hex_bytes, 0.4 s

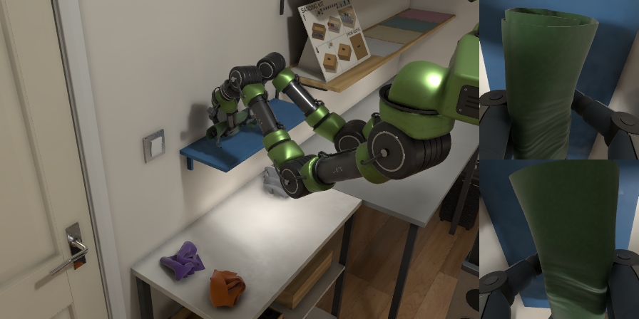R 14 696 1479, -15 99 2, 79 13 -60, 0, tips 0 -9 143, 12 8 145, -12 9 145. L -47 696 1398, -6 99 15, -80 -14 59, 0, tips 0 9 143, 12 -7 145, -12 -7 145. Camera 1093, 1 50 87, 100 -1 0

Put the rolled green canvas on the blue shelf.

81E8AB8BF7E17FE804FFF8008008008008008008008008008127638BF8208067FEFFF800800800800800800800800800
